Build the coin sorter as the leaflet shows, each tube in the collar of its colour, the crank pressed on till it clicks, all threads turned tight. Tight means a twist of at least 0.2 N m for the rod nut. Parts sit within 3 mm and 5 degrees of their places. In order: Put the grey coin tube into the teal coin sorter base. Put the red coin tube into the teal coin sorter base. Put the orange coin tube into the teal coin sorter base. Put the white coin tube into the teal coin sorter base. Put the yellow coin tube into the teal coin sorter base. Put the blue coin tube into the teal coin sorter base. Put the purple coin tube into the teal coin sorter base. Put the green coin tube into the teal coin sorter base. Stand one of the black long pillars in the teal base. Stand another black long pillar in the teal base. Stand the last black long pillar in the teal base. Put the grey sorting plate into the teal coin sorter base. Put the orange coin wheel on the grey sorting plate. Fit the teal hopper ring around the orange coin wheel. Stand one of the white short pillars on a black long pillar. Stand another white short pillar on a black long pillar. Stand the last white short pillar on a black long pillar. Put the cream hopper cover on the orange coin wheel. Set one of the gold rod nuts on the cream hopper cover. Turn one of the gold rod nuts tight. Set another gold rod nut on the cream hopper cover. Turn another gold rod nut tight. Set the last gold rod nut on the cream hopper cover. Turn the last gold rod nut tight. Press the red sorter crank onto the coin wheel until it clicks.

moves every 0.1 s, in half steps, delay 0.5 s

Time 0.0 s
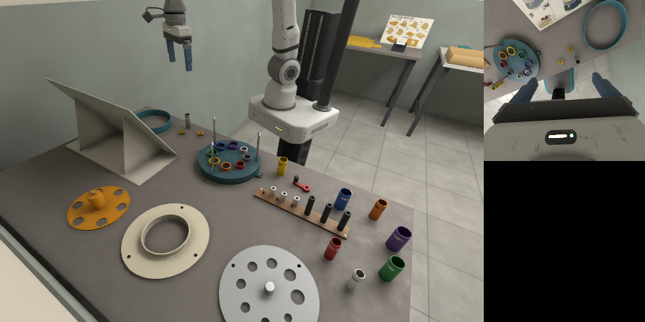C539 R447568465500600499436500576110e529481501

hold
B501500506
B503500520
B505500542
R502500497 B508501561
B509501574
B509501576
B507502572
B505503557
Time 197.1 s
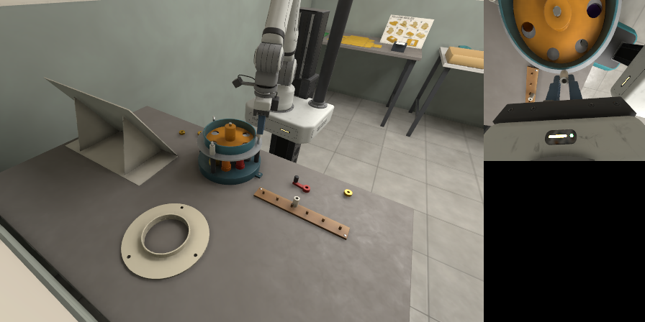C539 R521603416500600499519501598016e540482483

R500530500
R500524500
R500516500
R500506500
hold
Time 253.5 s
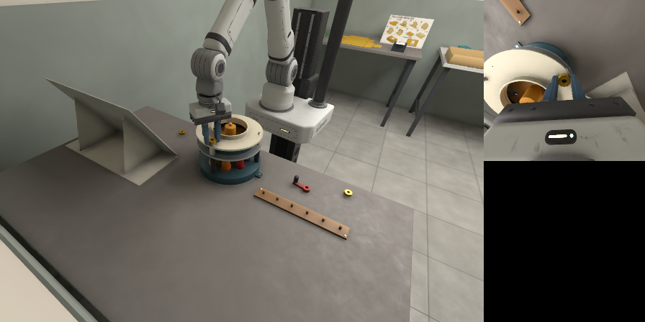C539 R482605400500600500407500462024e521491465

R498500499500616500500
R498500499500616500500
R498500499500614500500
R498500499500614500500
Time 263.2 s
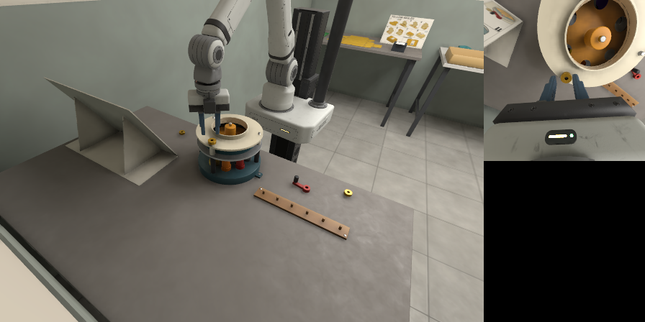C539 R481598402500600499599500517032e523489469

R448540585500422500500
R448542585500422500500
R448542585502422501500
R451542585502422501500
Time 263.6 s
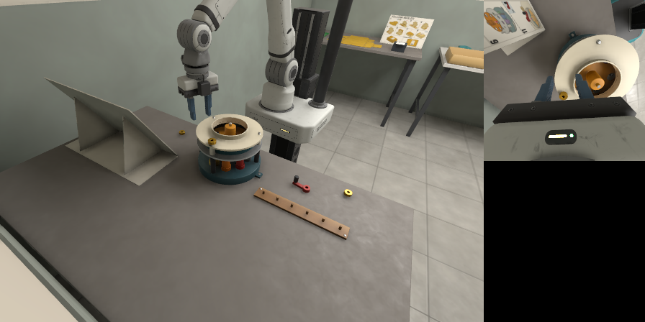C539 R470593420501600499575500566044e523485479

R451544585500424500500
R451550585500426500500
R451558580500428500500
R454564575502432501500
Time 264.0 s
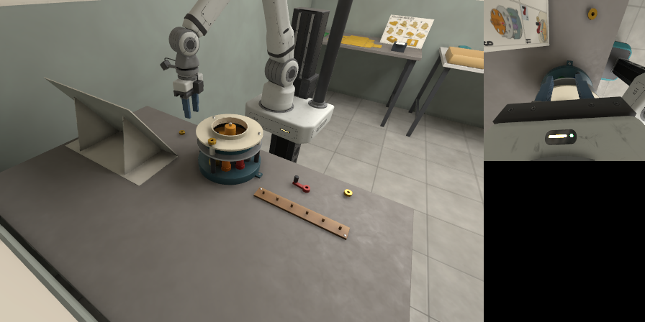C539 R459601437501600499529500596044e518486483

R460572565502440501500
R470578550500452500500
R480576532499470502500
R491568515501486503500
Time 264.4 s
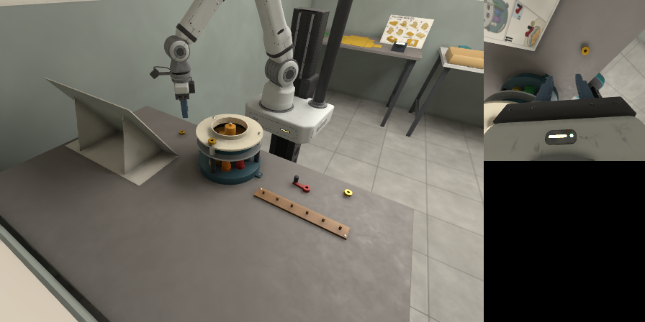C539 R448611455501600499475501597044e510488486

R498554503
R500536500
R500520500500500500500
hold
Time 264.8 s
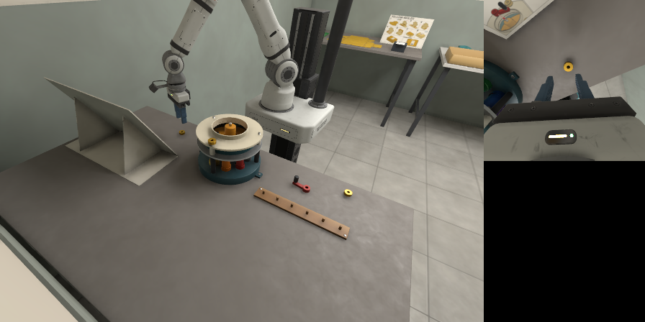C539 R441627468501600500440501580044e497494488

R500502500
hold
hold
hold
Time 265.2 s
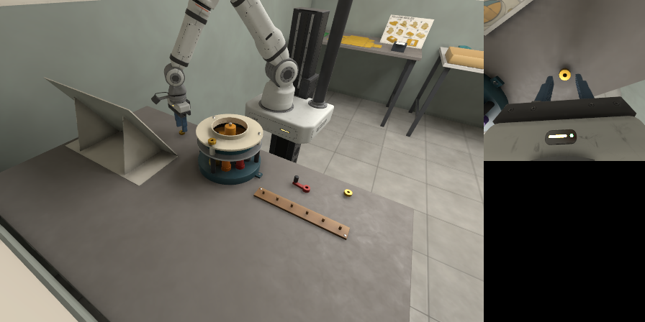C539 R440637469500600500437500578044e488499486

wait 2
R500502500
R498504499
R497508501
R497508501
R499510502
R500510500
R500510500
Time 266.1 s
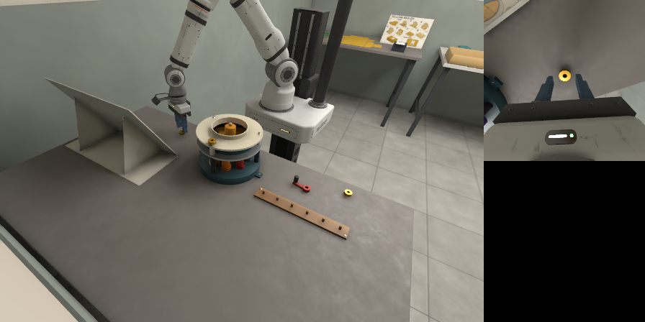C539 R440638469500600500437500578044e488500486

R500508500
R500508500500500500491
R500508500
R500506500
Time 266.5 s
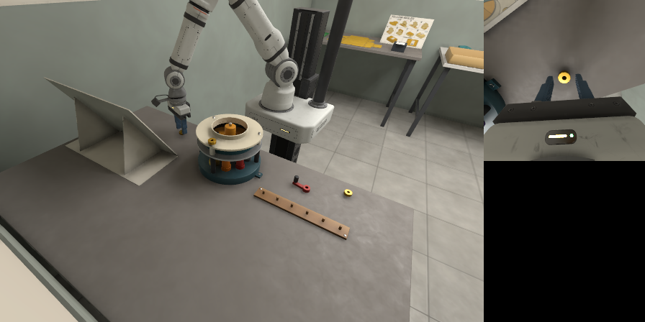C539 R440639469500600500437500578044e486501485

hold
hold
R500500500500500500465
hold
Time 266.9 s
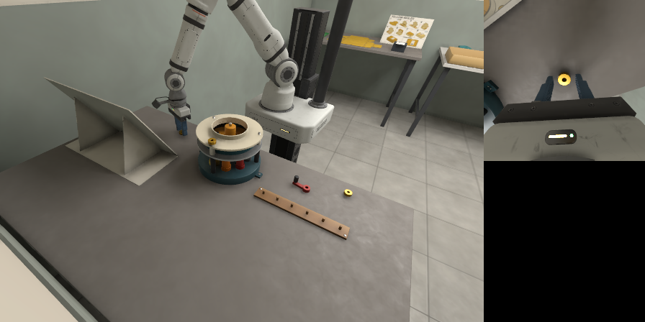C539 R440642469500600500437500578044e485502485

hold
hold
hold
hold
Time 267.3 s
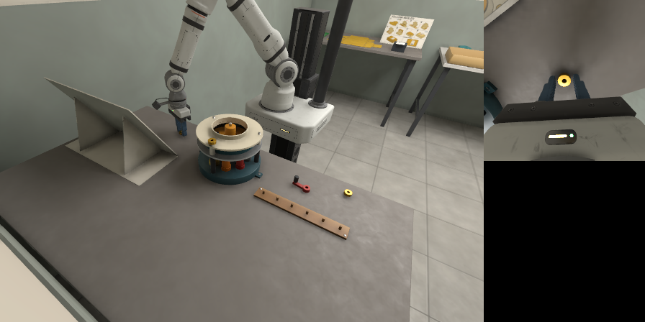C539 R440642469500600500437500578035e484503485

R500486500
R502468501
R502442501
R500424500
R501406498500498500500
R507398497500492500500
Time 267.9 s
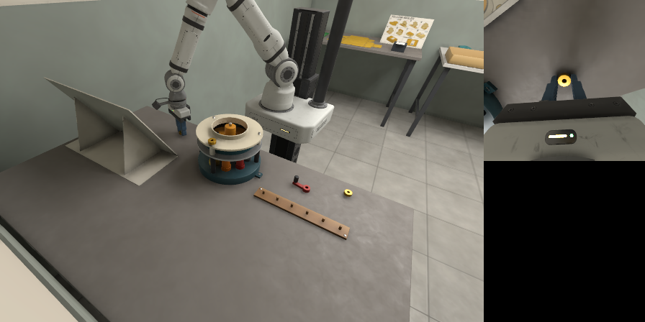C539 R440642469500600500437500578026e484503484

R525400485500470500500
R543410472500448500500
R555428463501432498500
R560446459501426498500
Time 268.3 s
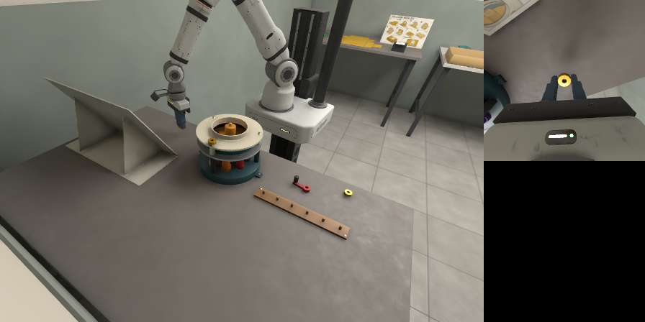C539 R440632469500600500437500578026e491497487

R563460459499424497500
R564468460499424497500
R562474460498424499500
R562480460500422500500
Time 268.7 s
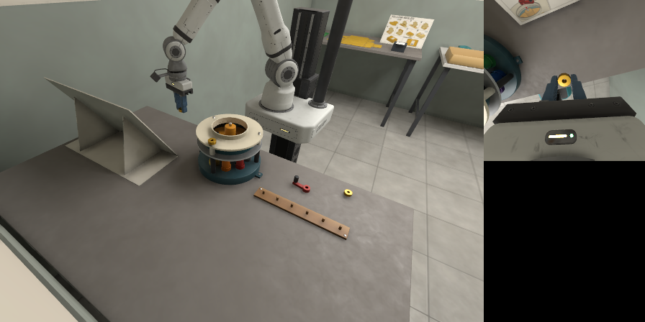C539 R444611466499600500423499563026e508488491

R563482459500422500500
R563482459501424498500
R561482458499424497500
R563484459498424499500
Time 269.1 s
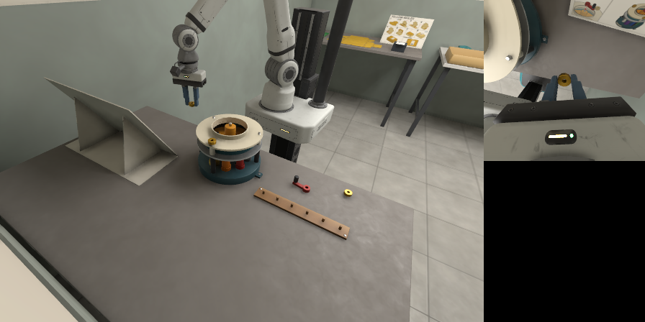C539 R457602457500600500401500514026e521483492

R563482459498424499500
R562482460498422499500
R560482459501422498500
R563482459501424498500
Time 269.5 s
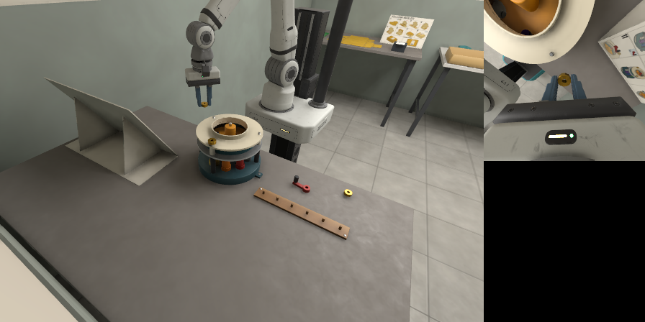C539 R471597449499600501409500459026e530481493

R563482459498424499500
R561484458498424499500
R561488458498424499500
R561492458499424497500
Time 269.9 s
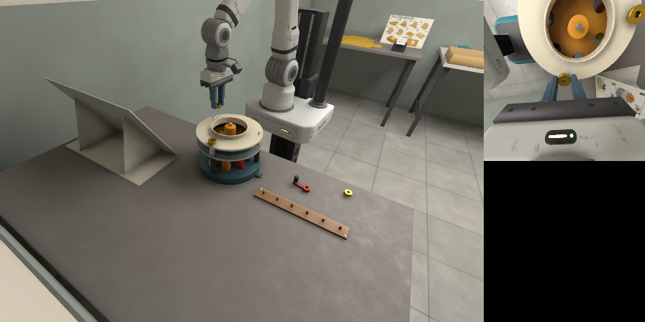C539 R484594440499600500445500416026e536480495

R563498459499424497500
R563504459498424499500
R559516461500426500500
R552528464500434500500
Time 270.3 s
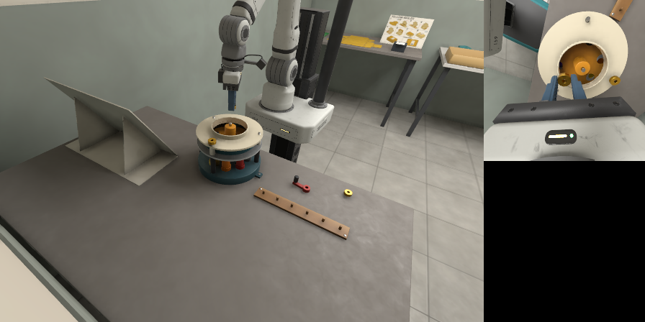C539 R497590431499600500498500400026e540480497

R538540472499452497500
R525546482499468497500
R511540493
R504528498500496500500
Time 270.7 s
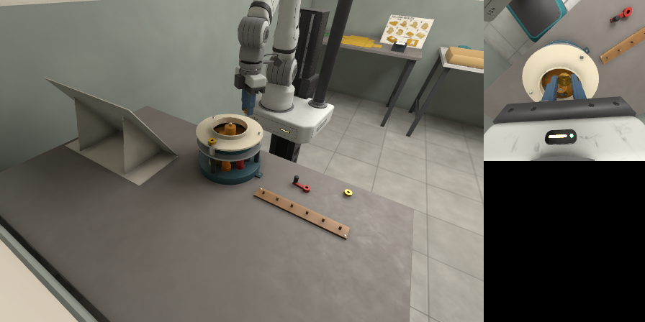C539 R511590423499600500551500414026e541480495

R500514500
hold
hold
hold
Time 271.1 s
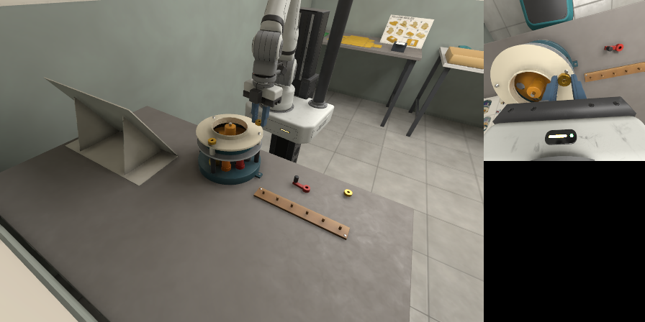C539 R519596417500600500578500437026e540481488

R500500500
R500504500
R500506500
R500506500
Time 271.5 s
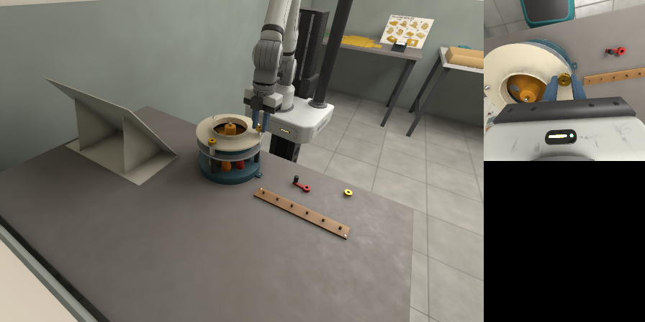C539 R520601417500600500581500441026e540481485

R500504500498520499500
R499504502497558501500
R499502502499586502500
R499502502500596500500
R499502502500598500500
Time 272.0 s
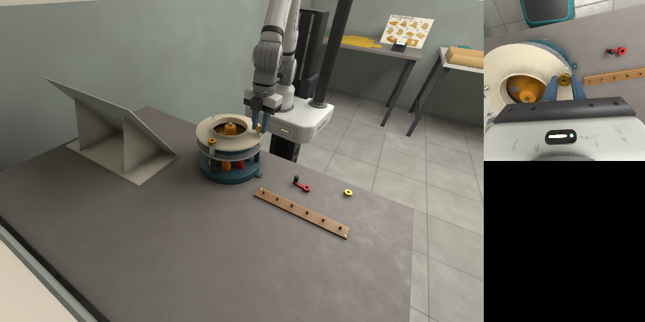C539 R520602416500600500581500441026e539482484

R499502502500598500500
R498500503500598500500
R498502503500598500500
R499502502500598500500
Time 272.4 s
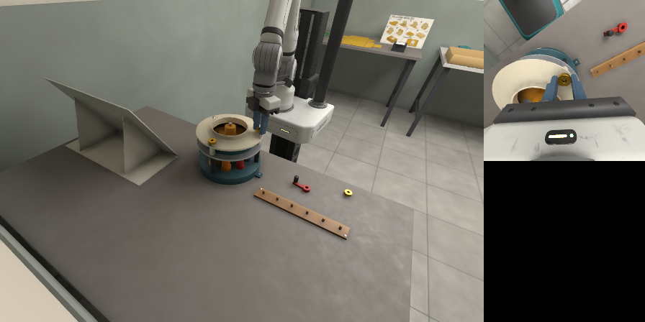C539 R520603416500600499555499416026e539482484

R499502502500598500500
R501502503500598500500
R501502503500598500500
R501502503500598500500
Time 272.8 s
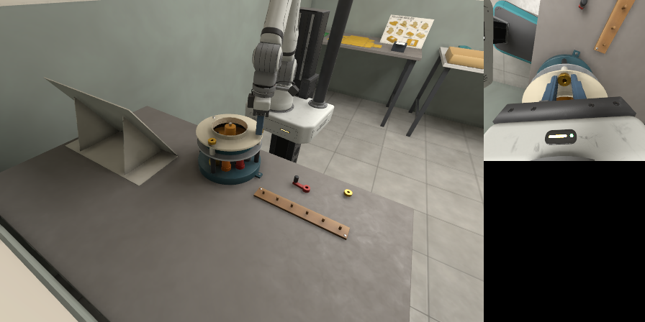C539 R520603417500600499478499402026e539482484

R501502503500598500500
R501502503498598499500
R501502503500598500500
R501502503500598500500
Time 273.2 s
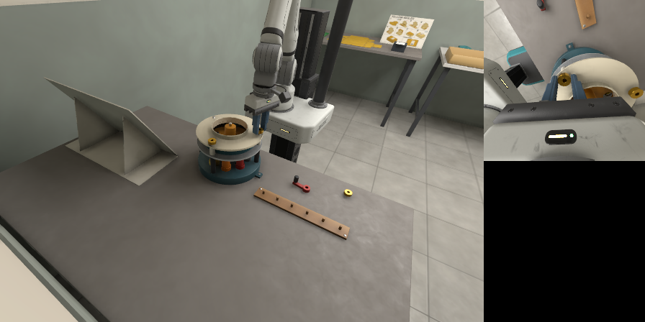C539 R520603417500600499425499433026e539482484

R501500503500598500500
R501502503500598500500
R499502502500598500500
R500502500500598500500
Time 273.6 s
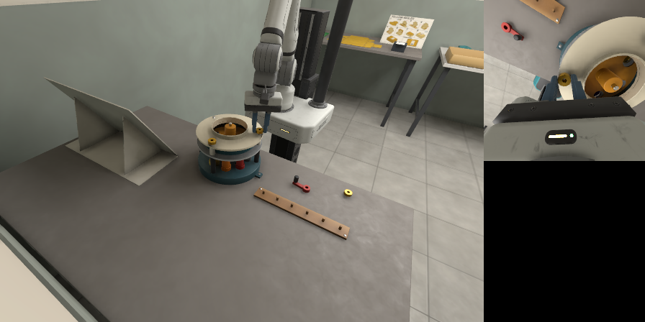C539 R520603417500600499400500507026e539482484

R500502500500598500500
R500502500500598500500
R500502500498598499500
R500502500498598499500
